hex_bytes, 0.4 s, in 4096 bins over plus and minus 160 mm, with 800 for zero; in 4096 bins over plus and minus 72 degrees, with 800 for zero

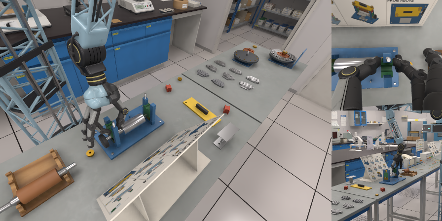R -156 500 380, 22 92 -32, -77 -4 -64, 22, tips 0 -24 175, 30 95 176, 0 21 178, -30 95 176. Camera 626, 7 71 70, 100 -9 0

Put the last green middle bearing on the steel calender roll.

7CB7FB87E800800800D8780076F8308008008008008E784E800800800
